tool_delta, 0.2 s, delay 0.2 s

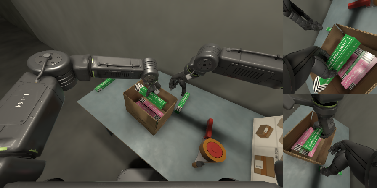R 173 380 337, 12 96 -23, -52 26 81, 56, tips 13 5 105, 18 73 106, 3 74 106, -11 74 102, -23 75 92. L 47 441 366, -35 94 -2, -76 -29 -58, 28, tips 13 -17 105, 18 -58 106, 3 -57 105, -10 -56 102, -24 -54 92. Base. Head 0 50. Camera 647, 0 77 64, 100 0 0

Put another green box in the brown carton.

R500499500500500500501t500499499i500500500m500500500r500500500l500500500 L518475584494501502485t500486497i500508499m500503499r501503499l500500500 B500500500
